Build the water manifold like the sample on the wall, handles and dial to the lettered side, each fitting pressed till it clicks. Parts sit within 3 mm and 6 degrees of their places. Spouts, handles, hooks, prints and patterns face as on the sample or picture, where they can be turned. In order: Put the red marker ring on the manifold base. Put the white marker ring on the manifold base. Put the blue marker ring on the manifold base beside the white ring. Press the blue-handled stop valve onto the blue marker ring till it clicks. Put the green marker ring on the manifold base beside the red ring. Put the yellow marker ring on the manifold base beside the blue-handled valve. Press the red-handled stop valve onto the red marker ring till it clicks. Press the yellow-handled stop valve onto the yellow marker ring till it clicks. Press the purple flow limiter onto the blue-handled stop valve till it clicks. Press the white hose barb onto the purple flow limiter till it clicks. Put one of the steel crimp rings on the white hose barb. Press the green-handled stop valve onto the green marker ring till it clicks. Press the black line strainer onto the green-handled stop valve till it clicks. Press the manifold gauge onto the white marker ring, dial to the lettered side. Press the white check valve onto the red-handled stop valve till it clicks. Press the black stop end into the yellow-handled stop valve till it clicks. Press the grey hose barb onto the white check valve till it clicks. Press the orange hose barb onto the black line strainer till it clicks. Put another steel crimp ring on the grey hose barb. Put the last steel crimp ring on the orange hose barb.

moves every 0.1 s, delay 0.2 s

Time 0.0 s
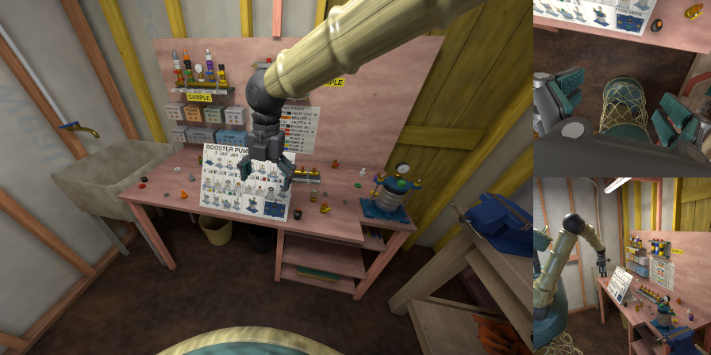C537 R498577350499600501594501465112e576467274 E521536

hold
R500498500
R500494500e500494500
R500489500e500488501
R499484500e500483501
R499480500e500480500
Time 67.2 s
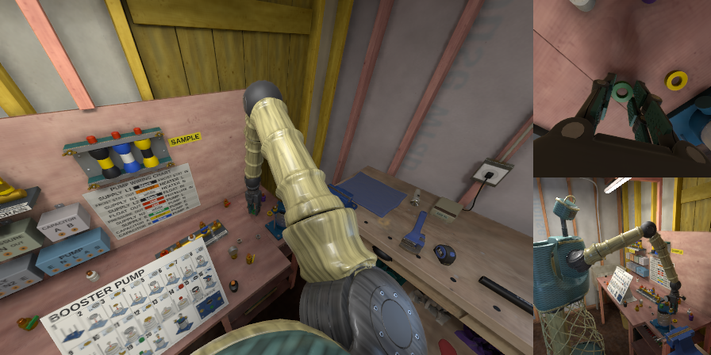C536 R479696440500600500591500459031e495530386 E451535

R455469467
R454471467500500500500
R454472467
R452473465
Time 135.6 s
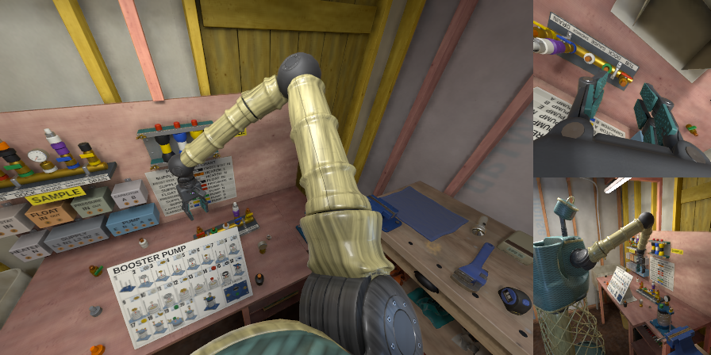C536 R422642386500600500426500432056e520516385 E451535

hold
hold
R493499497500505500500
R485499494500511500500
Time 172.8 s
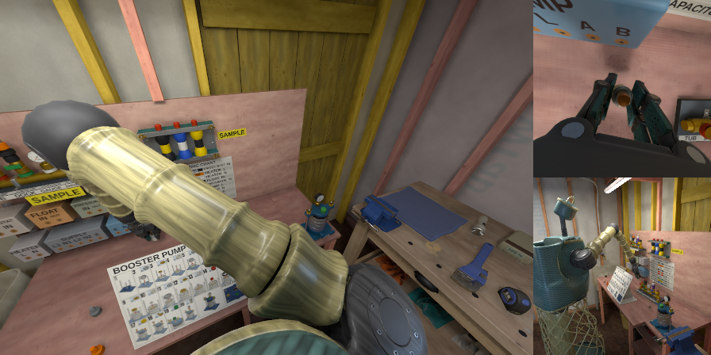C536 R363678384493596527598501521028e420530319 E451535

R560470504499527499500e515468490
R561473506500527498500
R560476506501527498500
R555484506501526498500e509484494
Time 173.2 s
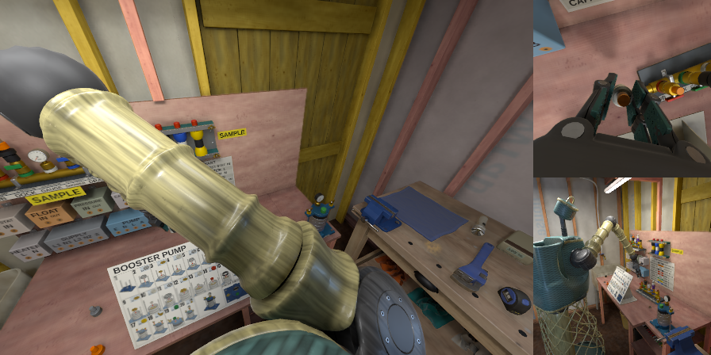C536 R389665386504597526598501481028e427514314 E451535

R548493507502524498500e507491501
R533503507502518498500
R517508505501511499500
R505506501501505499500
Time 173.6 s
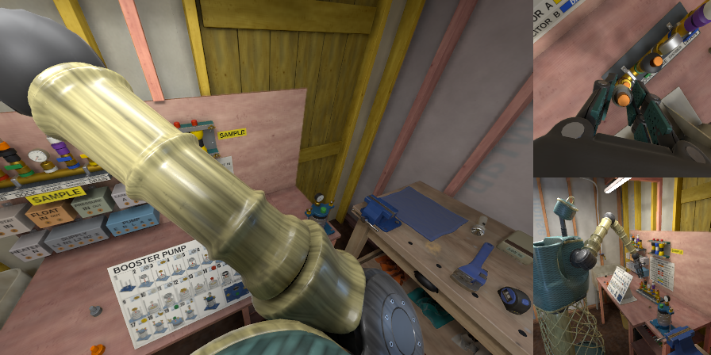C536 R410659388514596524586500450028e432506312 E451535

R501502500
hold
hold
R499503500
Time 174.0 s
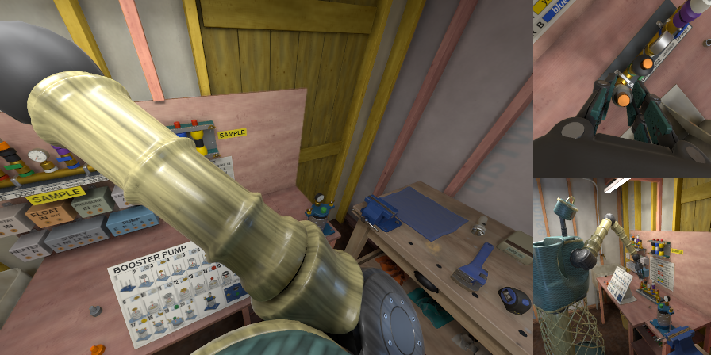C536 R415662389518596524581500441028e430508312 E451535

R498507499499500500500
R498508499
R499507500
R500506500
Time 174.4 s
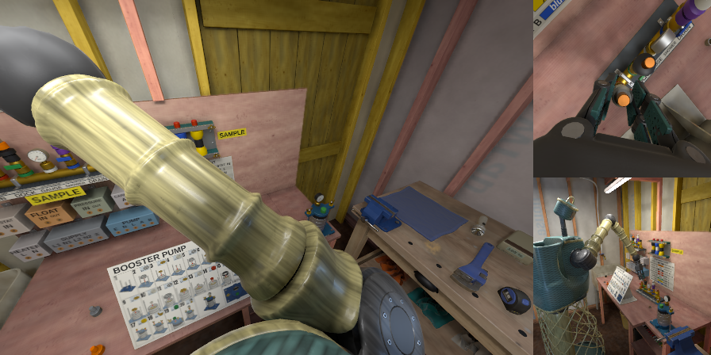C536 R414664389518596523581499441028e430509312 E451535

R500506499
R500508499
R500509500
hold
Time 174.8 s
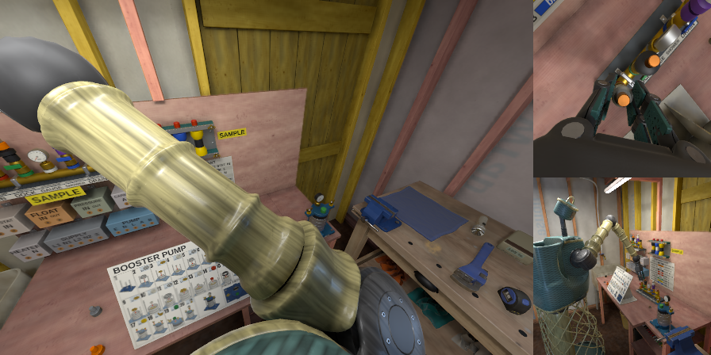C536 R414667389518596523581499441028e428512313 E451535

hold
R500504500
hold
R500503500
